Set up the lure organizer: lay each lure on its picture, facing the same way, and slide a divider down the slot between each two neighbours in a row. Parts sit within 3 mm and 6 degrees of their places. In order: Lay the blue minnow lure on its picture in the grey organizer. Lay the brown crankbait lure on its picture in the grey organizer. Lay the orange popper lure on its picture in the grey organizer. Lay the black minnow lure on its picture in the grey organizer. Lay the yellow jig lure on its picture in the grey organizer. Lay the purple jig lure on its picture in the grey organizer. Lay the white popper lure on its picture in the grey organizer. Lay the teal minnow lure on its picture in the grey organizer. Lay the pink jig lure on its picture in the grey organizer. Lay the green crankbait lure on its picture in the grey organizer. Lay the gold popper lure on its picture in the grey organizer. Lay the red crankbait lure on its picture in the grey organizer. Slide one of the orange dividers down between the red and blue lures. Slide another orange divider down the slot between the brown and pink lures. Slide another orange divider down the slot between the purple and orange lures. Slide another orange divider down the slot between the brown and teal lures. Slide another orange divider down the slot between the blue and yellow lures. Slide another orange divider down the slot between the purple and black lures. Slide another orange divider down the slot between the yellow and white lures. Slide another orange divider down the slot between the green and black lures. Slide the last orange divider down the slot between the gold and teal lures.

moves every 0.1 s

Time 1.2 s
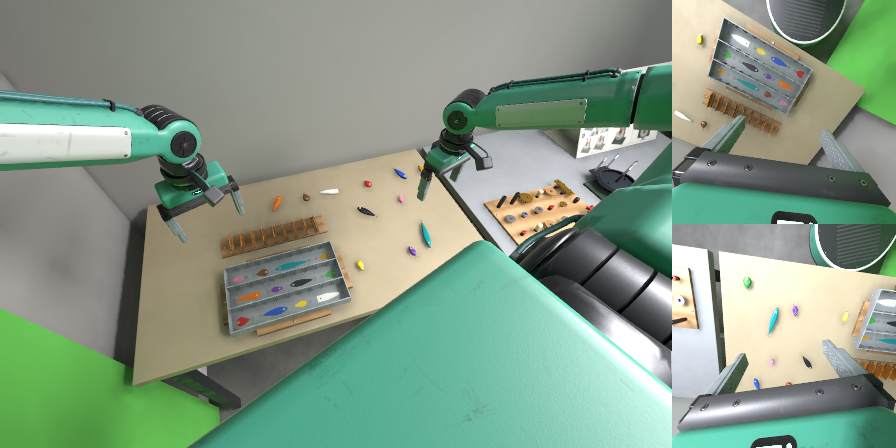C553 R566643388500600500418500443110e627548329 L437626345500600500418500443110e393525276 E465552

R500499498 L500499498
B501496502
B505487508
R501499499 B509475516
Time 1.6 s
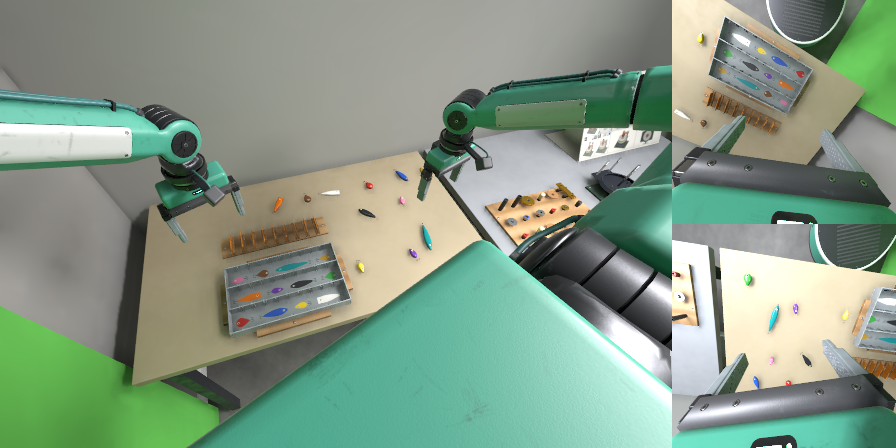C552 R567643389501600500418501443110e627548329 L437625346500600500418500443110e394525278 E465552

B513463523
B517454527
B520448531
B520447532
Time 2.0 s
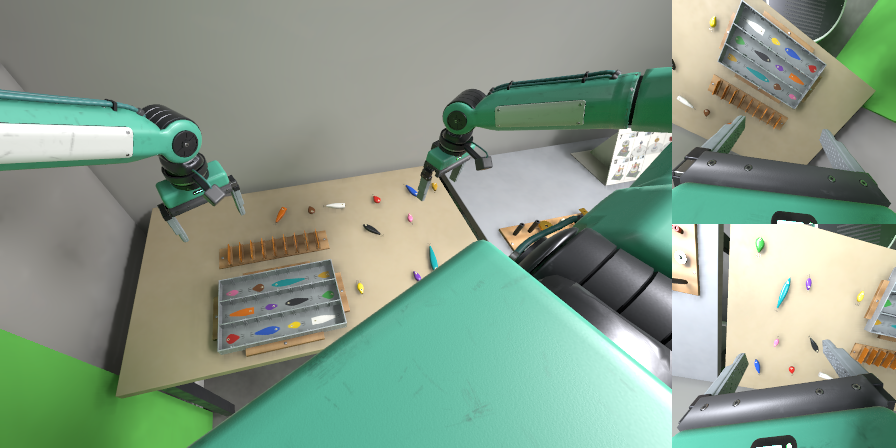C553 R566644388500600500418500443110e626549325 L437626346500600500418500443110e392525275 E465552

B519448532
B517454529
B514462524
B510473517
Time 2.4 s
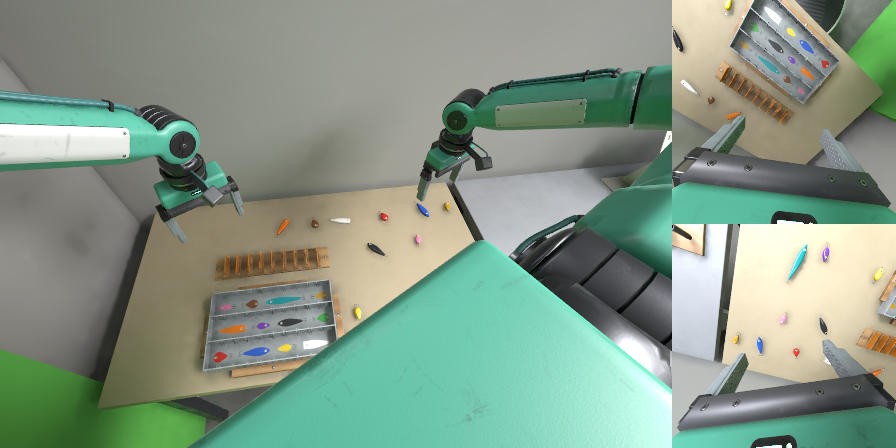C553 R566644387500600500418500443110e625547326 L437626345500600500418500443110e391525274 E465552

B506484509
hold
hold
hold
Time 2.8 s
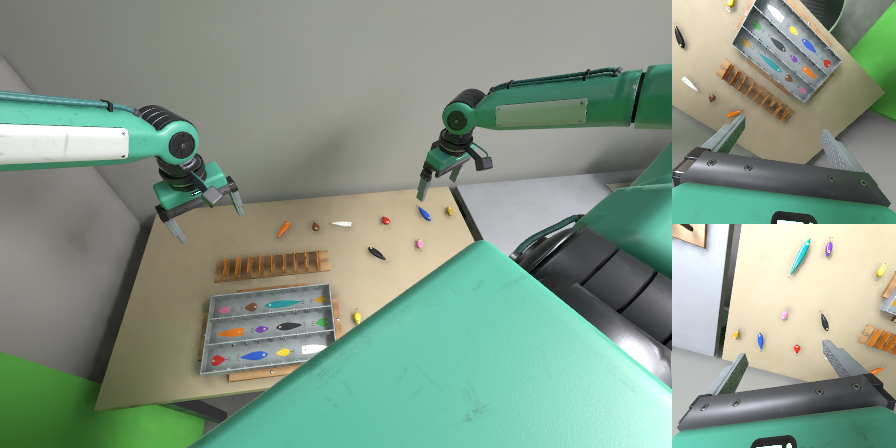C553 R566643387500600500418500443110e626547329 L437625345500600500418500443110e393525276 E465552

hold
hold
hold
hold
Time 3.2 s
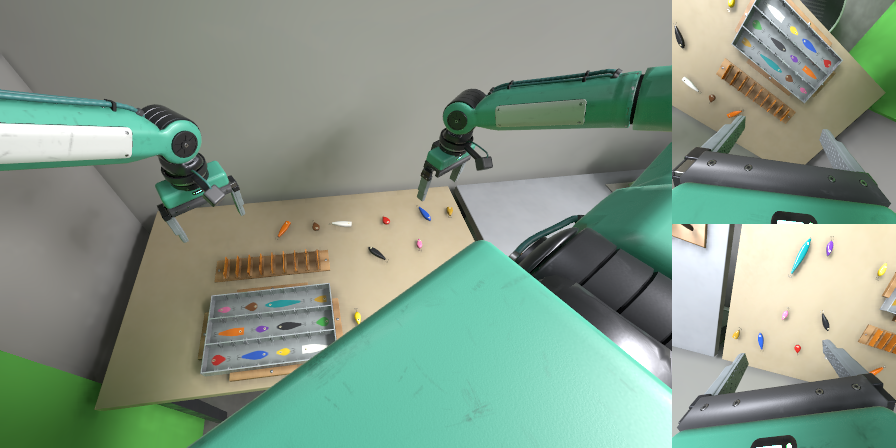C553 R566644388500600500418500443110e626548329 L437626345500600500418500443110e393525276 E465552

hold
hold
hold
L498498498
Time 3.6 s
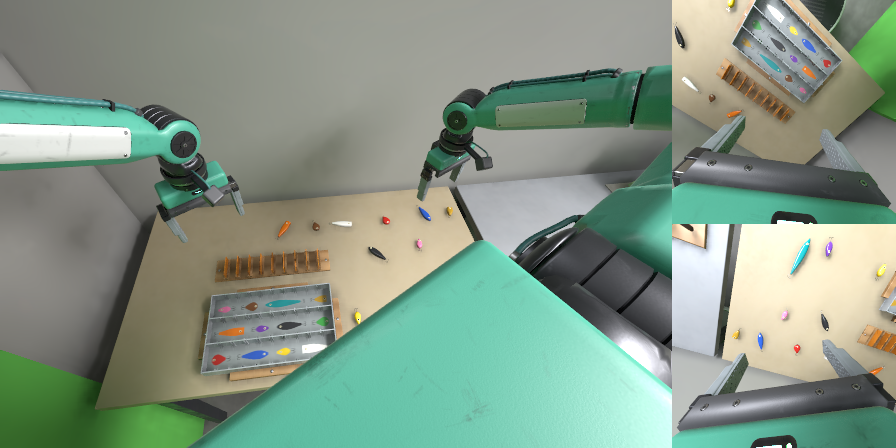C553 R566643388500600500418500443110e627548329 L437626345500600500418500443110e393525276 E465552

L491491497498502501500
L477478493496505503500e496488492
L461463488494507503500e493477484
L452449481492510502500e491470477
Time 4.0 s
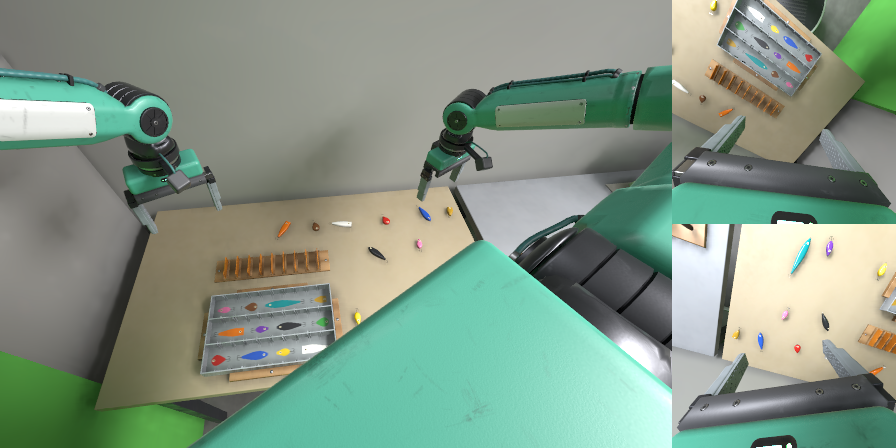C553 R566644388500600500418500443110e626548329 L425614342496600493414494450110e390519271 E465552

R500498497 L449439474489512501500e490467471
L451432469488514498500e491465468
L458431466489514495500e492467466
L467435466491514493500e494471467
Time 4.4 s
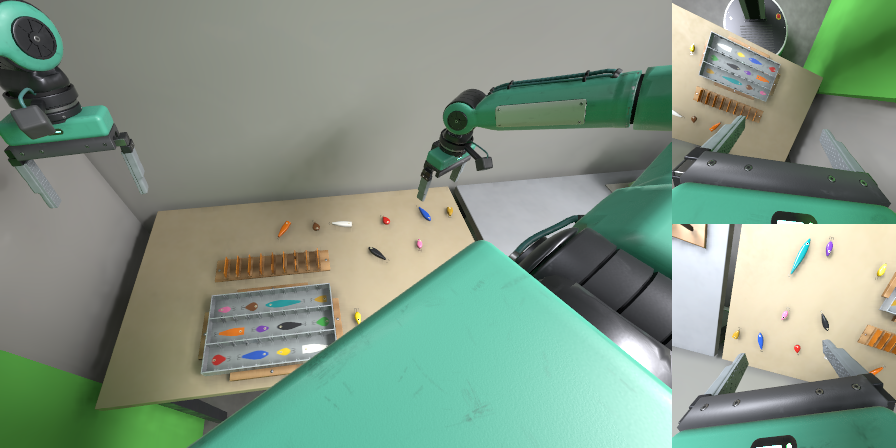C553 R566643388500600500418500443110e627548329 L406586330498598480405492470110e386504257 E465552

L476445469493512492500e496478473
L484458475494509493500e498485481
L492476485496506496500e500493491
L497491494e501498499
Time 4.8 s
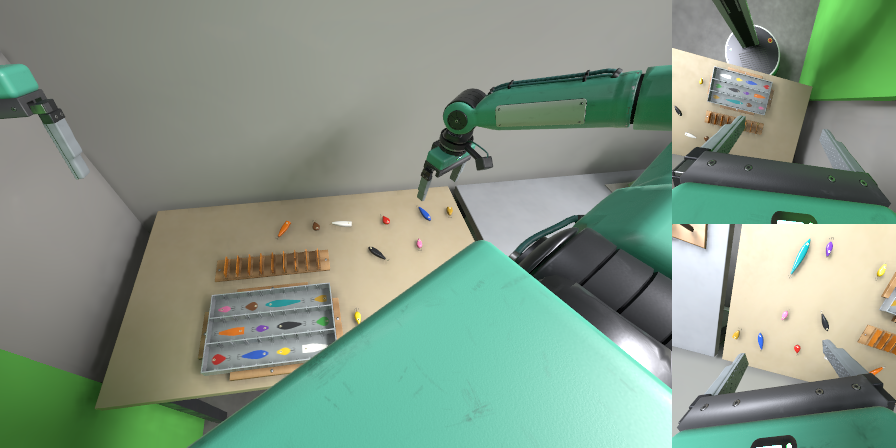C553 R566643388500600500418500443110e627548329 L400571322503596473402498482110e384496247 E465552

hold
hold
hold
hold
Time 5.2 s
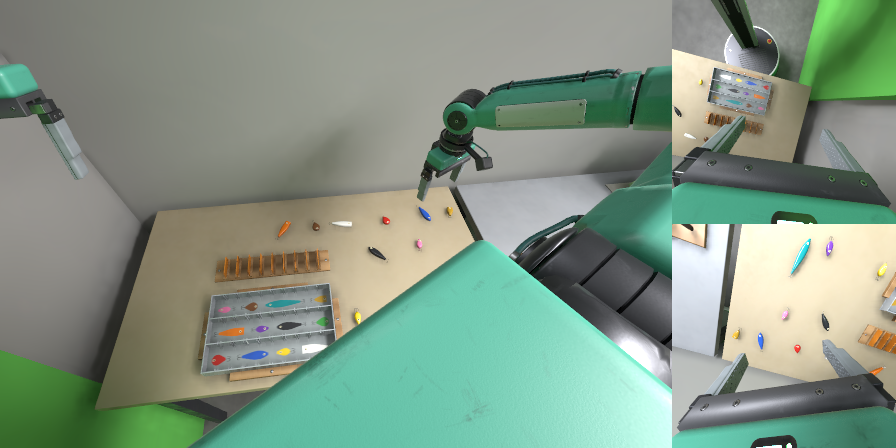C553 R566644388500600500418500443110e627548329 L400572322503596473402498482110e384496247 E465552

hold
L500499497
L500499496
hold
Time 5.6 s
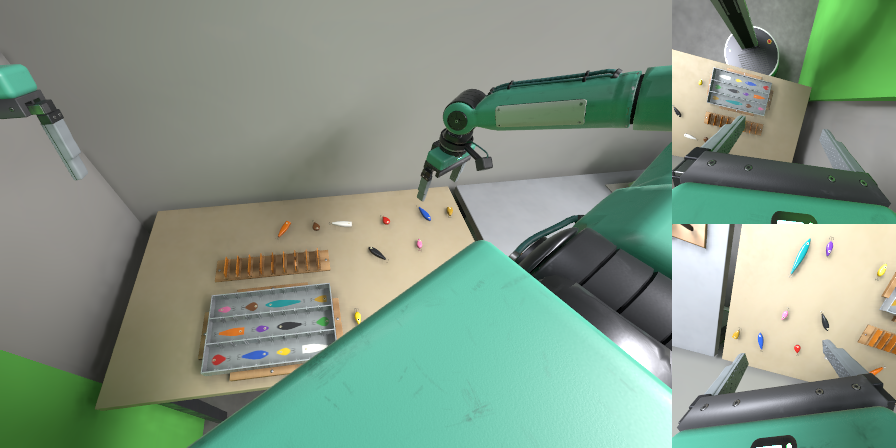C553 R566643388500600500418500443110e627548329 L400572322503596473402498482110e384496247 E465552

L499499497
hold
hold
E504500
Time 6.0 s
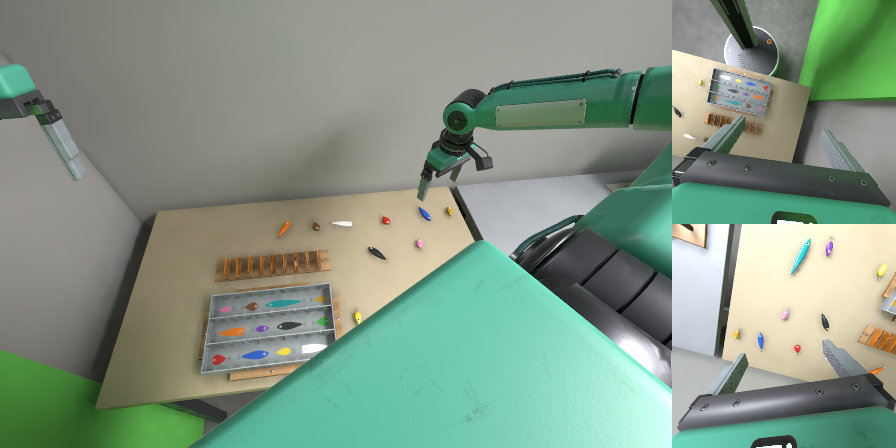C553 R566643388500600500418500443110e627548329 L400572321503596473402498482110e384496247 E465552

L500499498 E522498
E546496
E563494
E559495
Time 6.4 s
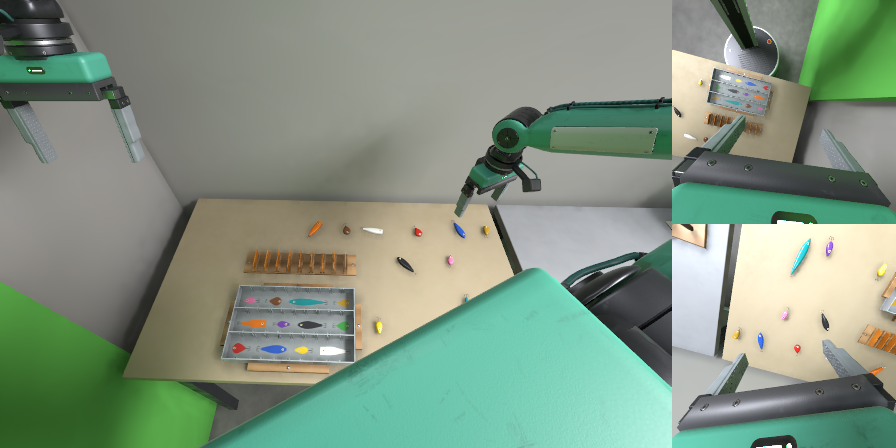C552 R594644373500600500409500459110e643548304 L419572338498596473400498500110e389496267 E476551

hold
hold
hold
hold
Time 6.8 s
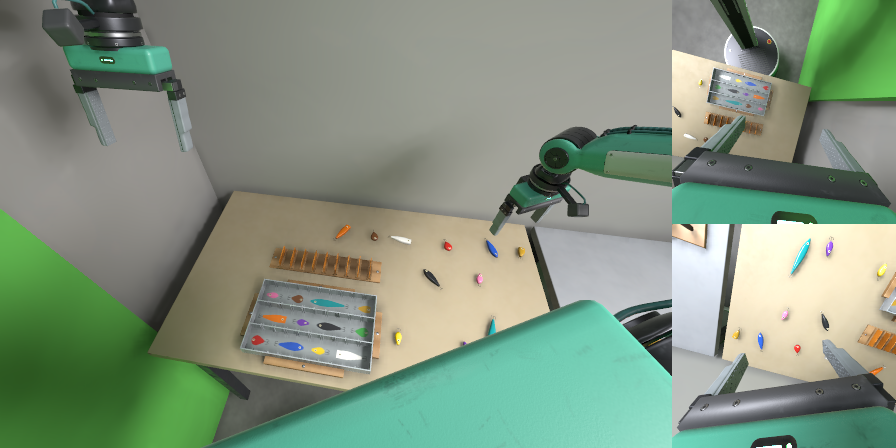C551 R607644363500600500405500468110e649548290 L429572345495596473400498510110e393496277 E481550

hold
hold
hold
R500503499500500500460
